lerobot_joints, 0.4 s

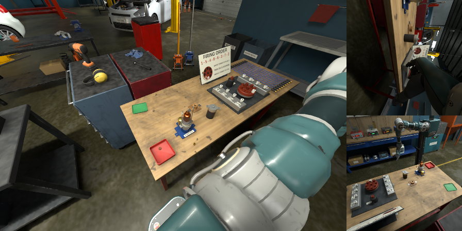R joints 10 105 -121 112 -58 -79 122, 43 -612 944, 3 -78 -63, 100 5 -1, 72, tips 15 -13 123, 15 106 124, 6 44 74, -10 40 66, -22 39 60. Torso joints 812. Base. Head -38 50. Camera 110 -54 1529, 51 -39 -77, -62 -79 0
{"j1.pos": 9.9, "j2.pos": 105.3, "j3.pos": -120.5, "j4.pos": 111.7, "j5.pos": -58.1, "j6.pos": -79.1, "j7.pos": 121.7, "grip.pos": 75, "thumb_x.pos": 14.7, "thumb_y.pos": -12.6, "thumb_z.pos": 122.9, "index_x.pos": 15.0, "index_y.pos": 105.7, "index_z.pos": 123.5, "middle_x.pos": 5.8, "middle_y.pos": 43.6, "middle_z.pos": 74.3, "ring_x.pos": -9.8, "ring_y.pos": 39.7, "ring_z.pos": 66.1, "little_x.pos": -21.7, "little_y.pos": 39.2, "little_z.pos": 59.7, "t1.pos": 812.3, "forward.pos": 0.0, "left.pos": 0.0, "turn_left.pos": 0.0, "pan.pos": -38.0, "tilt.pos": 50.0}

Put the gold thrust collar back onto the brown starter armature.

{"j1.pos": 10.0, "j2.pos": 105.0, "j3.pos": -120.6, "j4.pos": 111.5, "j5.pos": -58.0, "j6.pos": -79.3, "j7.pos": 121.7, "grip.pos": 75, "thumb_x.pos": 14.8, "thumb_y.pos": -12.6, "thumb_z.pos": 122.9, "index_x.pos": 14.6, "index_y.pos": 105.9, "index_z.pos": 123.5, "middle_x.pos": 5.8, "middle_y.pos": 43.6, "middle_z.pos": 74.2, "ring_x.pos": -9.9, "ring_y.pos": 39.7, "ring_z.pos": 65.9, "little_x.pos": -21.6, "little_y.pos": 39.2, "little_z.pos": 59.7, "t1.pos": 767.1, "forward.pos": 0.0, "left.pos": 0.0, "turn_left.pos": 0.0, "pan.pos": -37.9, "tilt.pos": 50.0}
